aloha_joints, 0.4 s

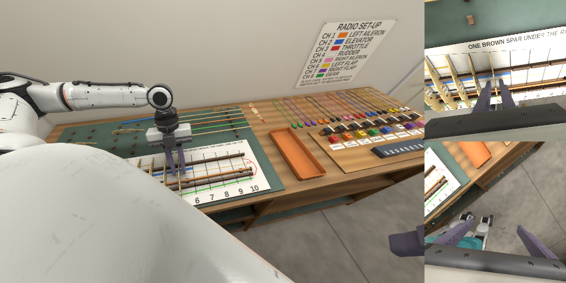R joints 131 60 -98 129 -57 98 -109, 297 -225 269, 0 0 -100, 0 -100 0, 128. L joints 63 81 -74 125 100 -84 88, 280 288 55, -24 -25 -94, 72 -70 0, 22. Torso joints 398. Base. Head 34 49. Camera 135 44 504, 55 37 -75, 56 -83 0
[1.096, 1.411, -1.292, 2.181, 1.753, -1.462, 1.530, 0.18, 2.279, 1.041, -1.703, 2.256, -0.988, 1.716, -1.907, 1.00, 0.398, 0.000, 0.000, 0.000, 0.598, 0.849]

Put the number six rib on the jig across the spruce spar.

[1.139, 1.429, -1.247, 2.195, 1.811, -1.529, 1.534, 0.18, 2.279, 1.041, -1.703, 2.256, -0.988, 1.716, -1.906, 1.00, 0.398, 0.000, 0.000, 0.000, 0.597, 0.849]
